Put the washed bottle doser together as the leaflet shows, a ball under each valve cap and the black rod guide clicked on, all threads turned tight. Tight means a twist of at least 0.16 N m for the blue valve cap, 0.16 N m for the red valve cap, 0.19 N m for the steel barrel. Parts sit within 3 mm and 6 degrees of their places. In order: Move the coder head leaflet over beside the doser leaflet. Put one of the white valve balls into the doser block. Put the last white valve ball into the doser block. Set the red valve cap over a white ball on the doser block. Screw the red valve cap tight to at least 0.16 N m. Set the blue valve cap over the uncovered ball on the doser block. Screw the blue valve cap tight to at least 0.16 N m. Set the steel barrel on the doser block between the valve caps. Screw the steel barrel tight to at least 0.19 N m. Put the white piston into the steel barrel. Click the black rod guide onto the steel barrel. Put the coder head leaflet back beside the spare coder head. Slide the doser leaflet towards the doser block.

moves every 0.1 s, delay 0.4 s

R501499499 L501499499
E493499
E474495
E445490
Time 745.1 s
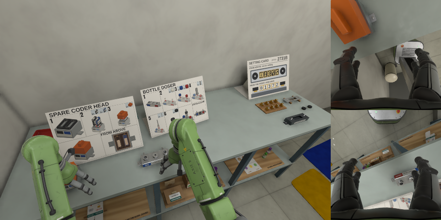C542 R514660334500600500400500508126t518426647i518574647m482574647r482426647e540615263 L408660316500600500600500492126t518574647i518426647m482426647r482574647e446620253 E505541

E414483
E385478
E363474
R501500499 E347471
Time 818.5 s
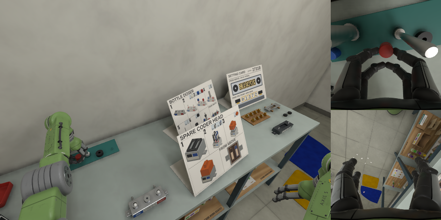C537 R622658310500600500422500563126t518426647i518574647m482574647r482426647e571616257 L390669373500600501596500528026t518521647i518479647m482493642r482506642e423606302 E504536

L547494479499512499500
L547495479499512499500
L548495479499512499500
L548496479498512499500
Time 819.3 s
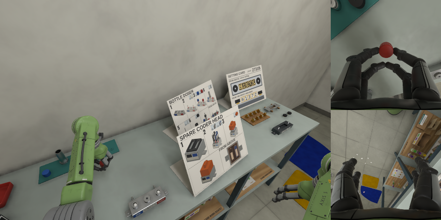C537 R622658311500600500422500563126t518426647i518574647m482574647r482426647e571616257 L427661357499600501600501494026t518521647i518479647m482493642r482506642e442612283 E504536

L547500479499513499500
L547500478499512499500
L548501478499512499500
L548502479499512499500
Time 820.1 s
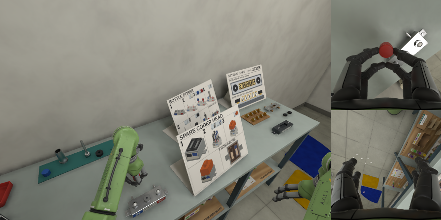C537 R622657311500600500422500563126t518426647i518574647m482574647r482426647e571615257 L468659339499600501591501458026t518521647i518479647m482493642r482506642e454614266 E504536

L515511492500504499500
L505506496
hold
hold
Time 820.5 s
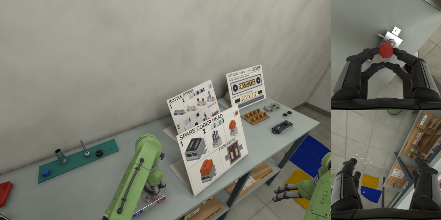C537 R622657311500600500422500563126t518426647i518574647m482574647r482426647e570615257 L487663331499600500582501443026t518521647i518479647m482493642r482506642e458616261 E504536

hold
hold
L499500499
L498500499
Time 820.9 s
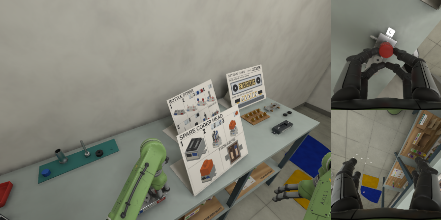C537 R622657311500600500422500563126t518426647i518574647m482574647r482426647e571615257 L489665330500600500581500442026t518521647i518479647m482493642r482506642e459616261 E504536

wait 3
L499501500
L499503500
Re500499500 L499505500e501507501
Re500498500 L499505499e501509501
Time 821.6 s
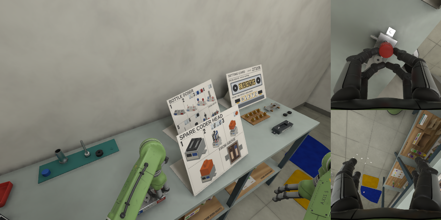C537 R622657311500600500422500563126t518426647i518574647m482574647r482426647e571615257 L489665330500600500581500442026t518521647i518479647m482493642r482506642e459617261 E504536

L499505499
L500505499
L500505500
L499505499
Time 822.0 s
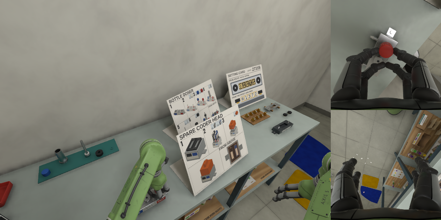C537 R622657311500600500422500563126t518426647i518574647m482574647r482426647e570614257 L489666331500600500581500442026t518521647i518479647m482493642r482506642e459617261 E504536

L499505499
L499505499
L499503499
hold
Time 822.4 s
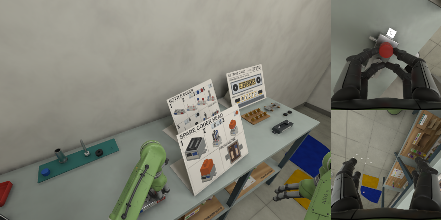C537 R622656311500600500422500563126t518426647i518574647m482574647r482426647e570613257 L489668331500600500581500442026t518521647i518479647m482493642r482506642e459619261 E504536

hold
hold
L499500499500500500500
hold
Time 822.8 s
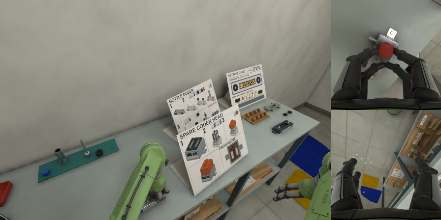C537 R622656311500600500422500563126t518426647i518574647m482574647r482426647e571613257 L489669331500600500581500442026t518521647i518479647m482493642r482506642e459620261 E504536

hold
hold
L499500499
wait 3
Lt500491497i500513496m500502499r500498499
L499501499t500497499i500504499m500501500r500499500
L500502499t500501500i500499500m500499500r500501500
L500502499500501500500t500501500i500499500m500498500r500501500
L499502499t500502500i500499500m500498500r500502500
Lt500503500i500498500m500497500r500503500
Lt500506500i500495500m500490502r500510502
Lt500504500m500487503r500514503
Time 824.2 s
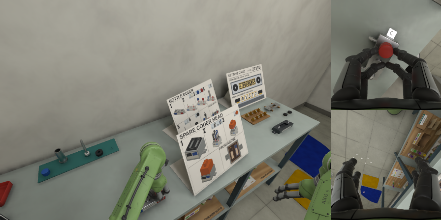C537 R622656311500600500422500563126t518426647i518574647m482574647r482426647e570613257 L489670331500600500581500441030t518522647i518477647m482492642r482507642e459620261 E504536

Lt500501499i500499499m500488503r500514503
Lm500492502r500510502
Lt500499500i500501500m500495502e501502502
Lm500497501r500503501
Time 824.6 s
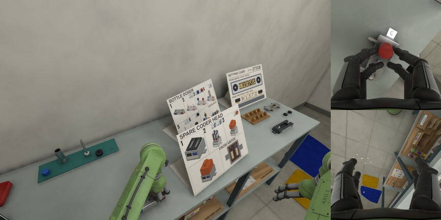C537 R622656311500600500422500563126t518426647i518574647m482574647r482426647e570613257 L489670331500600500581500441039t518528647i518473647m482483644r482516644e458620261 E504536

Le501504503
Lm500498501
L500500501
L505499507m500497501
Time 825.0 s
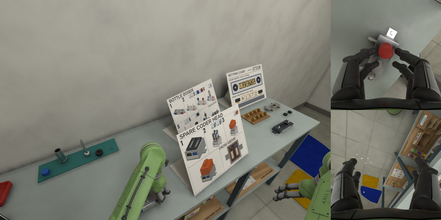C537 R622656311500600500422500563126t518426647i518574647m482574647r482426647e570613257 L489670331500600500581500441037t518527647i518473647m482475646r482525646e459620261 E504536

L508499512
L506499509
Lm500500499
L499499499
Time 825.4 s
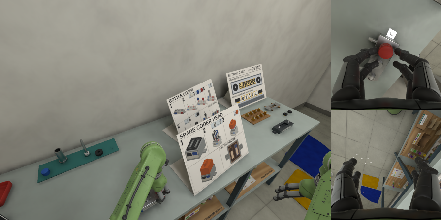C537 R622656311500600500422500563126t518426647i518574647m482574647r482426647e570613257 L489670332500600500581500441037t518527647i518473647m482475647r482526646e459621261 E504536

Lm500501500
hold
Lt500499500i500501500
Lt500493500i500507500m500506500r500494500
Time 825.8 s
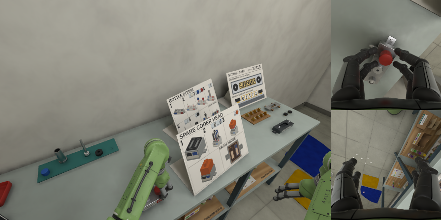C537 R622656311500600500422500563126t518426647i518574647m482574647r482426647e570613257 L491669334500600500581500441037t518527647i518473647m482473646r482526646e461620265 E504536

Lt500488500i500512500m500511500r500489500
Lt500487500i500513500m500513500r500488500
L499499499500501500500t500498499i500503499m500503499r500498499
Lt500495498i500508497m500508497r500493498
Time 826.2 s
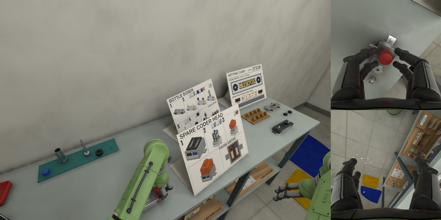C537 R622656311500600500422500563126t518426647i518574647m482574647r482426647e570613257 L492669335500600500581500441036t518526647i518474647m482474647r482526646e461620265 E504536

L499500499t500491497i500513495m500513495r500487496
L499500499500501500500t500487496i500517494m500518494r500483494
Lt500492497i500512495m500513495r500488495
Lt500493497
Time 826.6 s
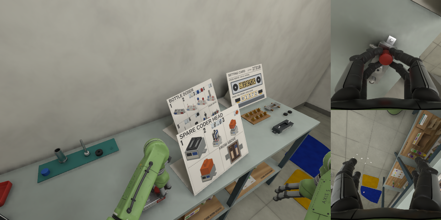C537 R622656311500600500422500563126t518426647i518574647m482574647r482426647e570613257 L491669335500600500580500441013t518514646i518486646m482485646r482515646e461620265 E504536

L499499499500501500500i500511495r500488495
L499499499500515500500m500512495
L499500499500537500500i500512495r500487495
L499500499500550500500t499493497
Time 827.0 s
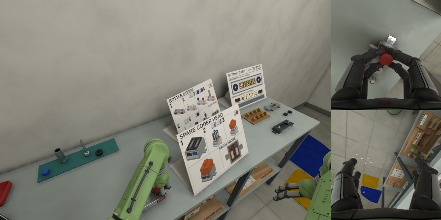C537 R622656311500600500422500563126t518426647i518574647m482574647r482426647e570613257 L491669335500600500580500440004t519510645i518490645m482489645r482512645e461620265 E504536

L499499499500553500500t499492496i500513494m500513494r500486494
L499499499500555500500
L499500499500555500500
L499499499500554500500
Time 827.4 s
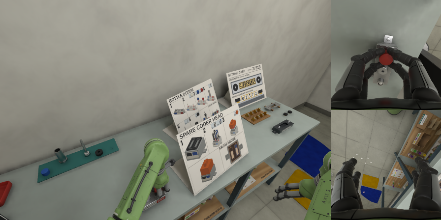C537 R622656311500600500422500563126t518426647i518574647m482574647r482426647e570613257 L491669335500600500545500411003t519509645i518490645m482489645r482512645e461622265 E504536

L499499499500554500500
L499499499500554500500
L499499499500554500500
L499499499500555500500
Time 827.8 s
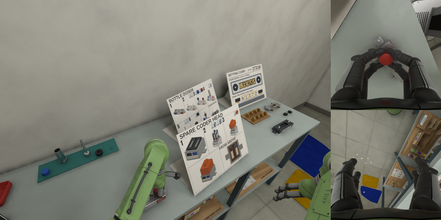C537 R622656311500600500422500563126t518426647i518574647m482574647r482426647e570613257 L491670335500600500474500403003t519509645i518490645m482489645r482512645e461624266 E504536

L499499500499554500500e501501502
L499499500499554500500
L499499500500554500500e500500502
L499499500500554500500e500498501
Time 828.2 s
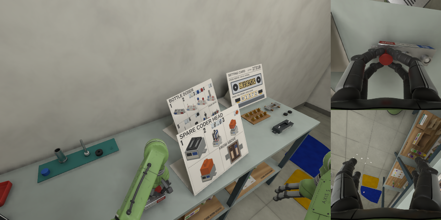C537 R622656311500600500422500563126t518426647i518574647m482574647r482426647e570613257 L491670334500600501407500462003t519509645i518490645m482489645r482512645e461629266 E504536

L499499500500554500500e500498501
L499499500500554500500
L500499500500555500500
L500499500500555500500
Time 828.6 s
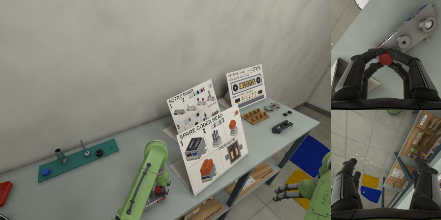C537 R622657311500600500422500563126t518426647i518574647m482574647r482426647e570614257 L491671335500600500405500532003t519509645i518490645m482489645r482512645e461630267 E504536

L500499499500554499500
L500499499500554500500
L500499499501554500500
L500499499500554500500
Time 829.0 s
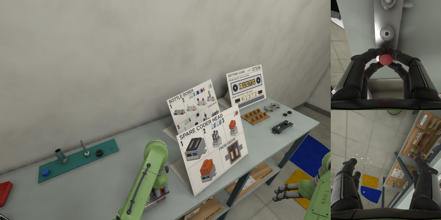C537 R622657311500600500422500563126t518426647i518574647m482574647r482426647e570614257 L491671335500600500469500595003t519509645i518490645m482489645r482512645e462632268 E504536

L500499499500555500500
L500499499500555500500
L500499499500554500500
L500499499500540500500
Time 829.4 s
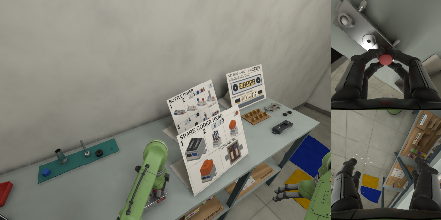C537 R622657311500600500422500563126t518426647i518574647m482574647r482426647e570614257 L491671334500600500539500592003t519509645i518490645m482489645r482512645e462634268 E504536

L500499499500518500500
Le497484494
Le497484494
hold
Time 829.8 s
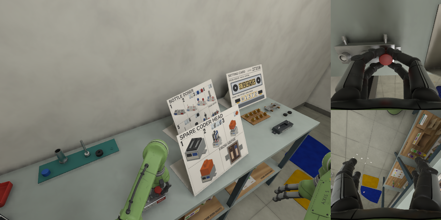C537 R622657311500600500422500563126t518426647i518574647m482574647r482426647e570614257 L491671335500600500593500536002t519509645i518490645m482489645r482512645e463636269 E504536

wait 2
Lt500495498i500510496m500511496r500489496
Lt500502500i500502499m500503499r500497499
L500498499500498500500t499508502i500494502m500495501r500505501
L500498498500494500500t499509502i500492502m500493501r500507501
L499499498501477500500t499509501i500492501m500493501r500507501
L499500499500459500500t500504501i500493501r500504501
L499500499500450499500t500501500i500497500m500498500r500501500
